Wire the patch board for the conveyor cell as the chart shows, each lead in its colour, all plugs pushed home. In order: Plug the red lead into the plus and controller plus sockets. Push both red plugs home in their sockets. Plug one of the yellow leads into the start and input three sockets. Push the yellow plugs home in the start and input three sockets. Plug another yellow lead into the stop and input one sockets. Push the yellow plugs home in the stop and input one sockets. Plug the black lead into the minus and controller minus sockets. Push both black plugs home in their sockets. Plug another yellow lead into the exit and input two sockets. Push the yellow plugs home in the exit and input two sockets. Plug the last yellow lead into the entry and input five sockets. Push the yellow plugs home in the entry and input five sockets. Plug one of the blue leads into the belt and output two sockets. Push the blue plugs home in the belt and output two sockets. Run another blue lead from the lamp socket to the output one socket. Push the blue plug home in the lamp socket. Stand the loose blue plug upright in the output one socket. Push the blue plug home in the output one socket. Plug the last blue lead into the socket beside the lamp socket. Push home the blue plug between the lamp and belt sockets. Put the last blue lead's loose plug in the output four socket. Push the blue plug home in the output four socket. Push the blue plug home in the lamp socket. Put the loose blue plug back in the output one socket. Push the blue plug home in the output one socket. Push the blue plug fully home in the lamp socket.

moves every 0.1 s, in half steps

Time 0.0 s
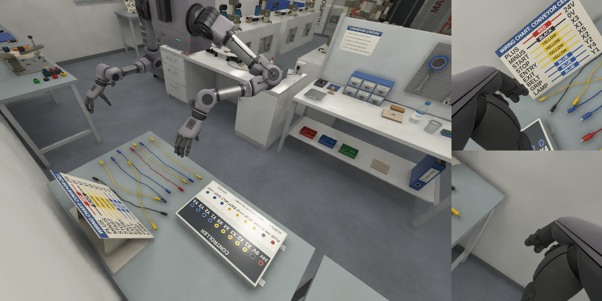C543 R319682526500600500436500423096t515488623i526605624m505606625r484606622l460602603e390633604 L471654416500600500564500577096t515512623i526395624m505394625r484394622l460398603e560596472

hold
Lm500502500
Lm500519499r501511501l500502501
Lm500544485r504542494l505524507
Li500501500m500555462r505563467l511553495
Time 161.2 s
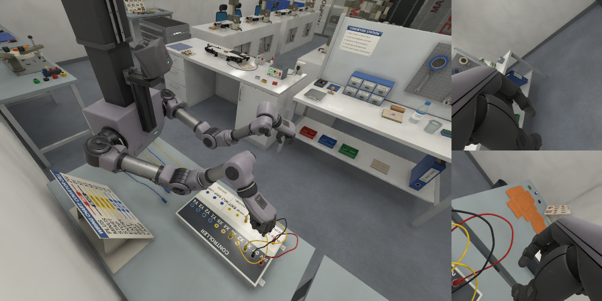C543 R542661326497595470584486448012t515528624i522565625m505543575r489540566l473538559e470671379 L587661439517595525402514513011t515472624i522435626m505456574r489460566l473463560e498670450

B495507491
B493512486
L498500501 B490517480
L498500501 B487521475
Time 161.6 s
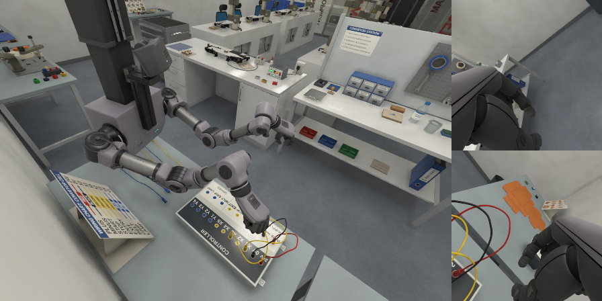C543 R535661326496595471581486444012t515528624i522565625m505543575r489540566l473538559e466671382 L586661436518595524403514517011t515472624i522435626m505456574r489460566l473463560e497670451

B485524470
B483528466
B481532461
B479536456
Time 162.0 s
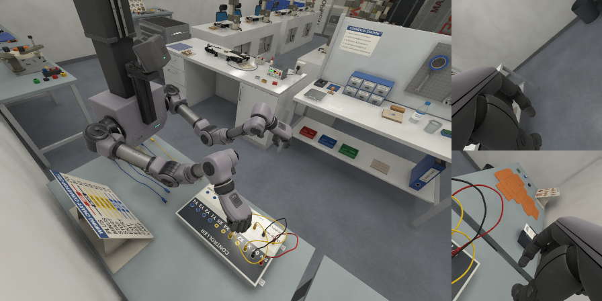C543 R520661326493595471575486436012t515528624i522565625m505543575r489540566l473538559e458671388 L581661431520595522405514527011t515472624i522435626m505456574r489460566l473463560e495670454

B477540451
B475543447
B473546444
B471550440
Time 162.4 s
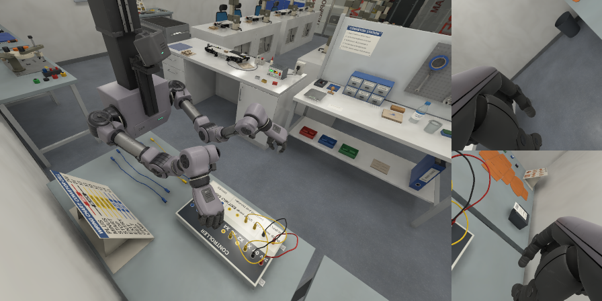C543 R497661330488595473565486425012t515528624i522565625m505543575r489540566l473538559e446671400 L574661424524595519410514541011t515472624i522435626m505456574r489460566l473463560e492670460

B469553437
B468556433
B468558430
B467560428
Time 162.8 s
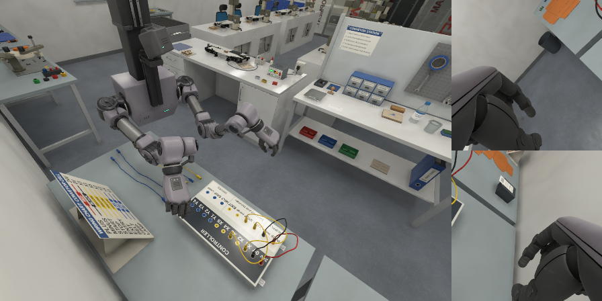C543 R470661340483595475549486414012t515528624i522565625m505543575r489540566l473538559e433671418 L563661418527595514420514558011t515472624i522435626m505456574r489460566l473463560e490670469

B465563424
B464565422
B463567420
B463567421
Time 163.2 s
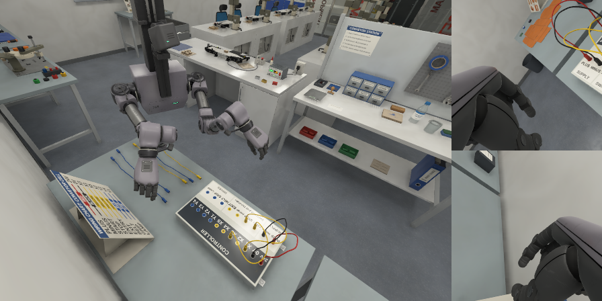C543 R442661358478596480529486405012t515528624i522565625m505543575r489540566l473538559e423671442 L550661413529595508434514574011t515472624i522435626m505456574r489460566l473463560e490670478

B463567420
B462570416
B462570416
B462570417
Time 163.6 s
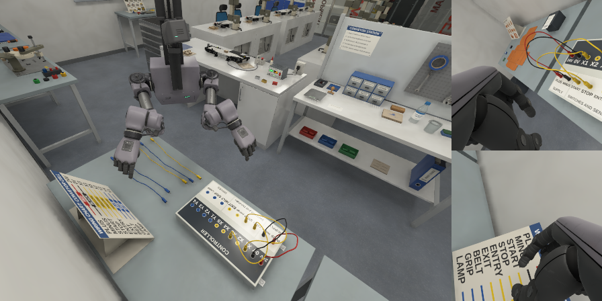C543 R416661384474596485505486401012t515528624i522565625m505543575r489540566l473538559e419671469 L534661411530595501454514588011t515472624i522435626m505456574r489460566l473463560e492670489

B462569418
B462569418
B462569417
B463568419
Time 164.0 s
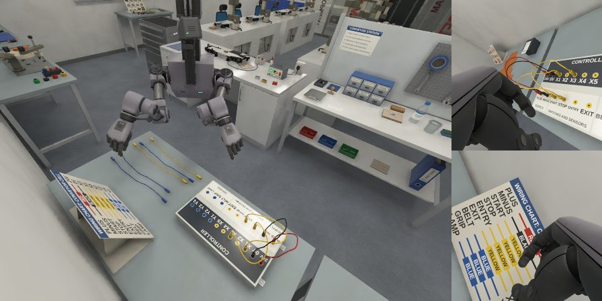C543 R400661410472596491485486402012t515528624i522565625m505543575r489540566l473538559e420671497 L521661412530595495473514595011t515472624i522435626m505456574r489460566l473463560e496670498

B464566420
B465565422
B465563425
B466561427
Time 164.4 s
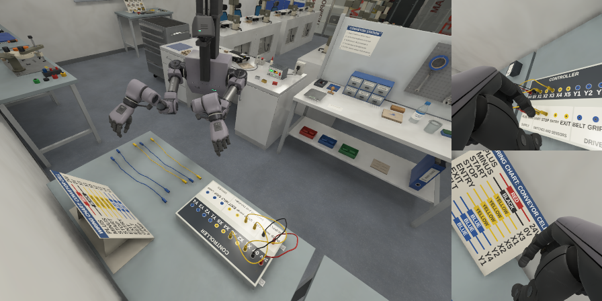C543 R388661445470595498461486409012t515528624i522565625m505543575r489540566l473538559e428671521 L506661417527595487498514599011t515472624i522435626m505456574r489460566l473463560e502670506

B466559428
B468556432
B469555434
B471552438
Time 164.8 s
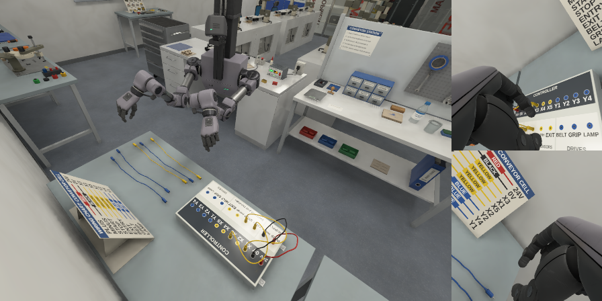C543 R385661475471596504444486418012t515528624i522565625m505543575r489540566l473538559e440671542 L495661424525595482517514598011t515472624i522435626m505456574r489460566l473463560e509670512

B472548442
B473546444
B475542448
B477539453
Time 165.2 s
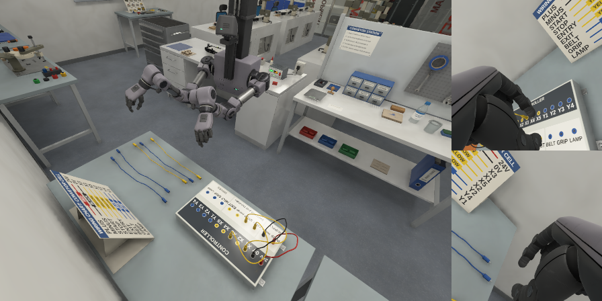C543 R387661498472596509432486428012t515528624i522565625m505543575r489540566l473538559e451671556 L488661431521595478532514594011t515472624i522435626m505456574r489460566l473463560e515670515

B479535457
B482531462
B484527466
B486523472
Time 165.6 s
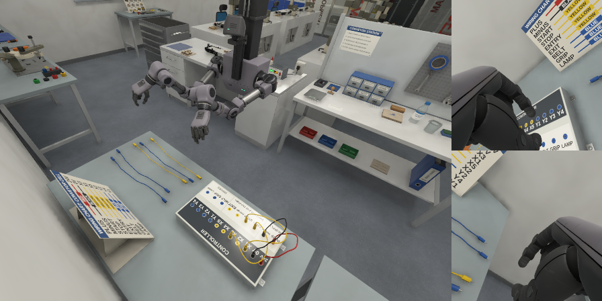C543 R389661512473596511425486435012t515528624i522565625m505543575r489540566l473538559e461671565 L484661435519595476541514590011t515472624i522435626m505456574r489460566l473463560e520670517

B488519477
B490515481
B493511487
B496507492
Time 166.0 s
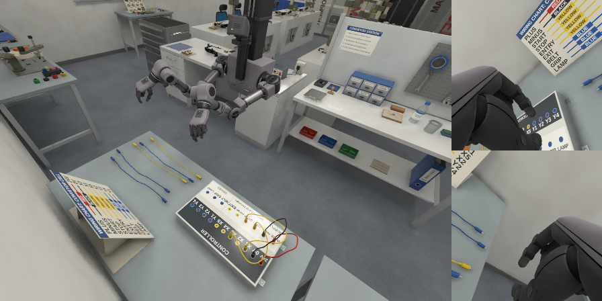C543 R392661520473595513422486439012t515528624i522565625m505543575r489540566l473538559e466671569 L482661438518595475546514588011t515472624i522435626m505456574r489460566l473463560e522670518

hold
hold
hold
hold
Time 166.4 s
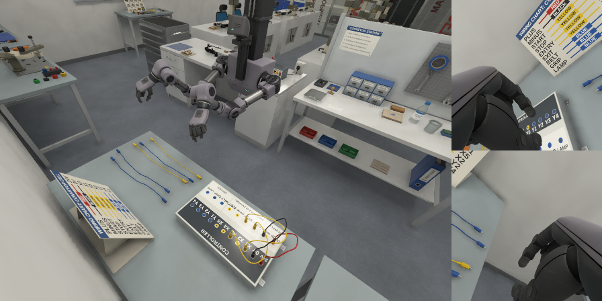C543 R392661520473595513421486440012t515528624i522565625m505543575r489540566l473538559e467671569 L481661438517595475546514587011t515472624i522435626m505456574r489460566l473463560e523670518

hold
R501522497506500506500 L500522500494500494500
R500548493512502514500 L497548499488502486500
R504580488519502521500 L496578501483502478500
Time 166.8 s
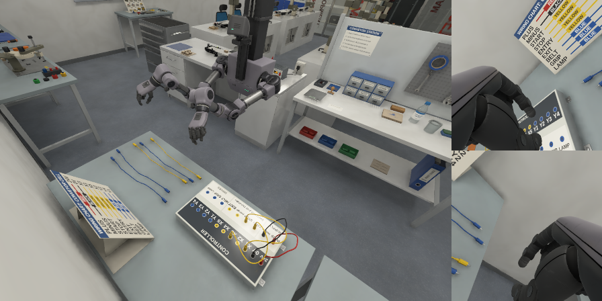C543 R392665520469594517422485440012t515528624i522565625m505543575r489540566l473538559e469674569 L481665438521594472548515587011t515472624i522435626m505456574r489460566l473463560e523674520

R506598487522502526500 L494596499478502474500
R506608484523502528500 L490608499475502473500
R506610484522502526500 L489610502478502474500
R506612484521502524500 L489612502479502476500
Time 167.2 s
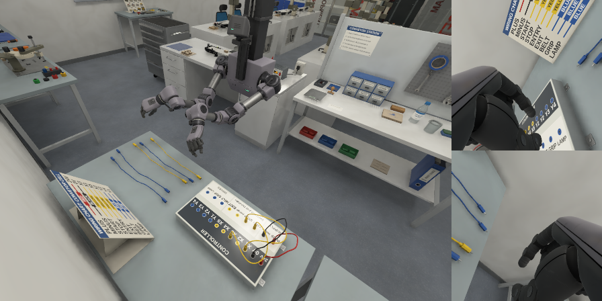C543 R392689517452581534424481438012t515528624i522565625m505543575r489540566l473538559e479687570 L480688438539581456552520583011t515472624i522435626m505456574r489460566l473463560e524687529

R507610486517500522500 L491610501482502481500
R506610487514500517500 L492610503484502484500
R503610491511500512500 L494610502489502488500
R501608494507500507500 L496610501493502493500
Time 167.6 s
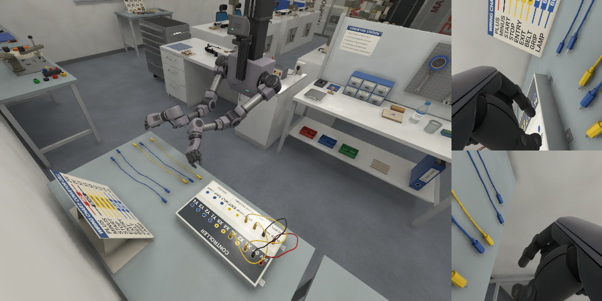C543 R393708515444572541426479437012t515528624i522565625m505543575r489540566l473538559e483696574 L479708438546572449555522580011t515472624i522435626m505456574r489460566l473463560e528697534

R502608499503500505500 L497606499
R502592499 L500592500499500498500
R500574500 L500572500
R497550499 L499552498
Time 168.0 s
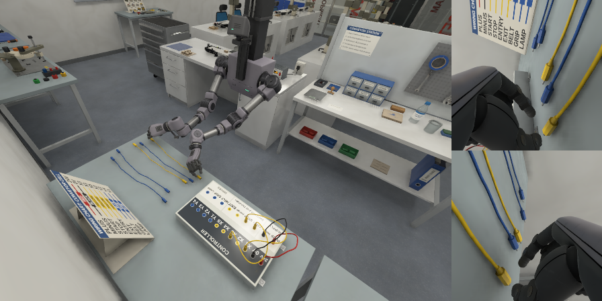C543 R393728515443570542426478436012t515528624i522565625m505543575r489540566l473538559e483699577 L479728438548570447556522580011t515472624i522435626m505456574r489460566l473463560e531700534

R498538501 L499538498
R500524500 L500524500
R500518500 L501516502
R500508500 L500508500
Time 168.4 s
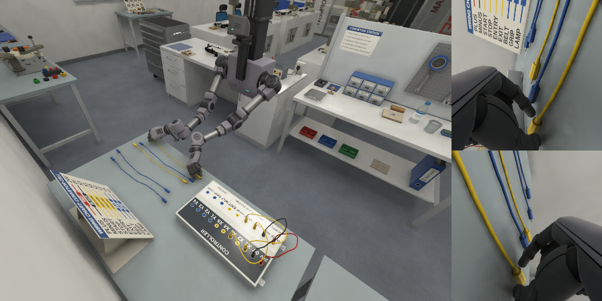C543 R393732514443570542426478436012t513528624i522565625m505543575r489540566l473538559e482700577 L478733438548570447556522580011t514472624i522435626m505456574r489460566l473463560e532701533

hold
Rt502501501
Rt503501501 Lt503500501
Rt503500501 Lt503499501i500503500
Rt503503500i500497500 Lt502496500i499507499
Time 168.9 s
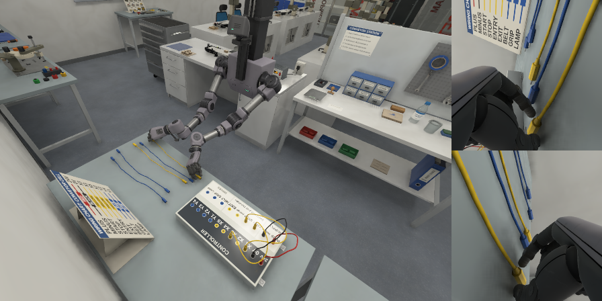C543 R393732514443570542426478436011t513528624i522565625m505543575r489540566l473538559e483700577 L478733438548570447556522580010t513472625i522436626m505456574r489460566l473463560e532700533

Rt502506500 Lt502494500
Ri500497501 Lt502494500i499506500
Rt502505500i499497501 Lt502495500i499504500
Rt503505500i500496500 Lt502494500i499505500
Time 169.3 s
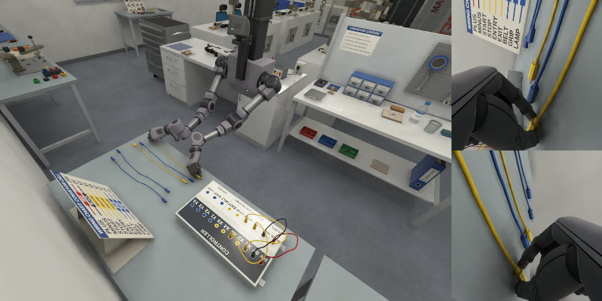C543 R393733514443570542426478436004t513533624i522561626m505543575r489540566l473538559e483700577 L478733438548570447556522580003t513467625i521443626m505456574r489460566l473463560e532701533

Rt502505500i499493500 Lt503497499i500502499m500500499r500500499l500500499
Rt502505500i499494500 Lm500500498r500500498
Rt502503499i500497499m500500499 Lt502497499l500500498
Rm500500498r500500499l500500499 Lt502497499m500500498
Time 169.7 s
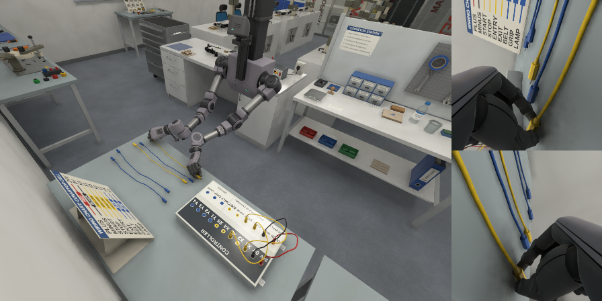C543 R393733514442570542426478436002t513535625i521559626m505543574r489540566l473538559e483700578 L478733438548570447556522580003t513467624i521442626m505456573r489460564l473463558e532701533

Rr500500498
Rm500500498l500500498
hold
hold
R501494502498500497500t502506499i499493498m500500499r500501499 L504494502501500502500t502494499i499506498m500500499r500500499l500499499
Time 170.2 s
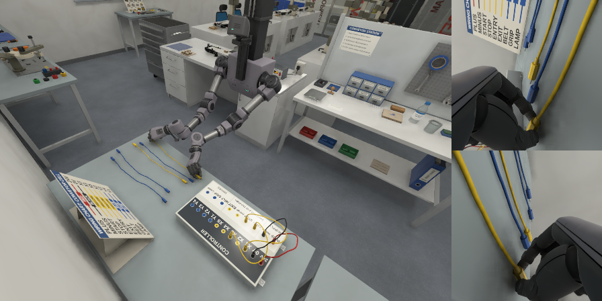C543 R393733514442570542426478436002t513535624i522559626m505543572r489540564l473538557e483700578 L478733438548570447556522580002t513467624i521442626m505456572r489460564l473463558e532701533

R502486503497502495500t502510497i499489496m500500497r500500497l500500498 L505486504503500505500t502489497i499510496m500500497r500500497l500499498
R501472504491502489500i499490496r500500497 L505474504508498512500t502490497l500500498
R499464503484502484500t502506498i500494498m500500497r500500497l500500498 L505464504514498517500t502494499i500506498m500500497r500500497l500500498
R499452503478504478500t502505499i500496499m500500497r500501497l500501498 L506452506521496524500t502496499i500504499m500500497r500500497l500500498
